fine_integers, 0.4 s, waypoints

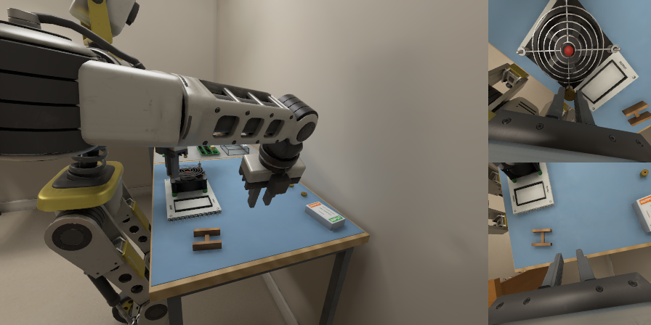R 370 -342 153, -1 41 -91, 100 2 -1, 26. L 198 -26 98, 0 0 -100, 52 -85 0, 19. Base. Camera 190 -723 399, 32 88 -36, 94 -33 5
36989,-34210,15286,-19642,-20051,-4138,2560,19823,-2610,9797,-30239,-8486,58,1925,0,0,0

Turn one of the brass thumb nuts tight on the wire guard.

36998,-34217,15284,-19640,-20052,-4136,2560,19826,-2661,9791,-30932,5380,49,26,74,-4,2
